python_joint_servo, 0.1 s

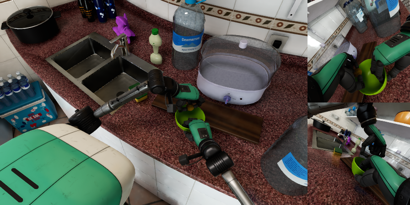R joints 13 78 -11 138 -126 29 -142, 462 -144 106, 33 42 -85, 78 38 50, 0, tips 16 41 123, 21 58 125, 4 55 124, -12 53 122, -28 60 110. L joints 76 5 -50 88 52 -79 10, 533 -138 156, 8 -12 -99, -58 80 -14, 13, tips 17 -26 107, 17 -65 108, 6 -43 70, -10 -41 62, -22 -39 57. Torso joints 220. Camera 56 -203 799, 56 26 -79, 38 -93 -4
right.servo_j([0.219, 1.368, -0.184, 2.411, -2.201, 0.502, -2.485])
right.gripper.move(0.000)
right.move_thumb(0.016, 0.041, 0.123)
right.move_index(0.021, 0.058, 0.125)
right.move_middle(0.004, 0.055, 0.124)
right.move_ring(-0.012, 0.053, 0.122)
right.move_little(-0.028, 0.060, 0.110)
left.servo_j([1.318, 0.083, -0.866, 1.544, 0.910, -1.387, 0.171])
left.gripper.move(0.013)
left.move_thumb(0.017, -0.026, 0.107)
left.move_index(0.017, -0.065, 0.108)
left.move_middle(0.006, -0.043, 0.070)
left.move_ring(-0.010, -0.041, 0.062)
left.move_little(-0.022, -0.039, 0.057)
torso.move(0.220)

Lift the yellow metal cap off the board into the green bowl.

right.servo_j([0.221, 1.363, -0.186, 2.411, -2.203, 0.505, -2.486])
right.move_thumb(0.016, 0.055, 0.117)
right.move_index(0.021, 0.046, 0.121)
right.move_middle(0.004, 0.054, 0.124)
right.move_little(-0.028, 0.059, 0.110)
left.servo_j([1.315, 0.079, -0.868, 1.547, 0.908, -1.382, 0.175])
left.gripper.move(0.012)
left.move_thumb(0.017, -0.027, 0.106)
left.move_index(0.017, -0.063, 0.108)
left.move_little(-0.021, -0.039, 0.057)
